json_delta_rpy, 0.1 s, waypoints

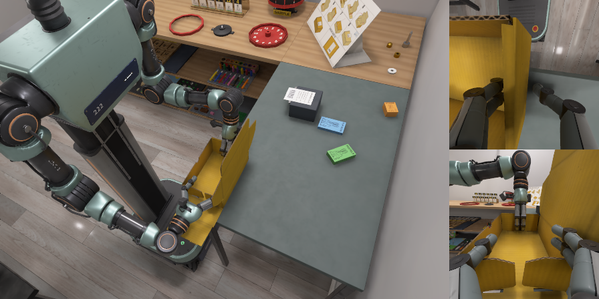R 366 -24 902, 6 100 -4, 99 -6 9, 90, tips 0 -54 145, 12 53 147, -12 53 147. L 364 175 842, 0 -23 -97, 1 97 -23, 30, tips 0 23 145, 12 -24 147, -12 -24 147. Base. Camera 718 -388 1764, -33 49 -81, 90 42 -11

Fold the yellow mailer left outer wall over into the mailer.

{"right": {"position": {"x": -1.3, "y": 0.4, "z": -4.8}, "rotation": {"roll": 0.1, "pitch": 0.5, "yaw": -0.2}, "thumb": {"thumb_x": 0.0, "thumb_y": -0.1, "thumb_z": 0.1}, "index": {"index_x": 0.0, "index_y": -1.0, "index_z": -0.1}, "middle": {"middle_x": 0.0, "middle_y": -0.8, "middle_z": 0.2}}, "left": {"position": {"x": 0.8, "y": 0.5, "z": -0.1}, "rotation": {"roll": -0.4, "pitch": -0.2, "yaw": -0.6}, "grip": 0.21, "thumb": {"thumb_x": 0.0, "thumb_y": 1.0, "thumb_z": 0.0}, "index": {"index_x": 0.0, "index_y": 4.0, "index_z": -1.0}, "middle": {"middle_x": 0.0, "middle_y": 4.4, "middle_z": -1.0}}, "base": {"forward": 0.3, "left": -0.7, "turn_left": 0.0}}
